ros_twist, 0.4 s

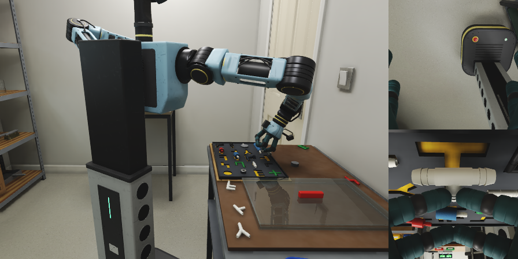R 314 -371 58, -28 43 -86, -84 -54 0, 3, tips 19 -9 110, 19 10 110, -19 6 107, -19 -6 107. L 368 299 254, 0 0 -100, 0 -100 0, 112, tips 19 66 131, 19 -66 131, -19 -66 131, -19 66 131. Base. Camera -645 -620 430, 83 49 -29, 51 -86 1

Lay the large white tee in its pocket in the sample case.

right_twist: {linear: {x: 0.000, y: 0.000, z: -0.002}, angular: {x: 0.00, y: 0.00, z: 0.00}}
right_gripper: {position: 0.000}
right_thumb: {thumb_x: 0.000, thumb_y: -0.007, thumb_z: 0.007}
right_index: {index_x: 0.000, index_y: 0.010, index_z: 0.010}
right_middle: {middle_x: 0.000, middle_y: 0.009, middle_z: 0.009}
right_ring: {ring_x: 0.000, ring_y: -0.009, ring_z: 0.009}
left_twist: {linear: {x: 0.000, y: 0.000, z: 0.000}, angular: {x: 0.00, y: 0.00, z: 0.00}}
left_gripper: {position: 0.112}
left_thumb: {thumb_x: 0.000, thumb_y: 0.000, thumb_z: 0.000}
left_index: {index_x: 0.000, index_y: 0.000, index_z: 0.000}
left_middle: {middle_x: 0.000, middle_y: 0.000, middle_z: 0.000}
left_ring: {ring_x: 0.000, ring_y: 0.000, ring_z: 0.000}
cmd_vel: {linear: {x: 0.000, y: 0.000}, angular: {z: 0.000}}
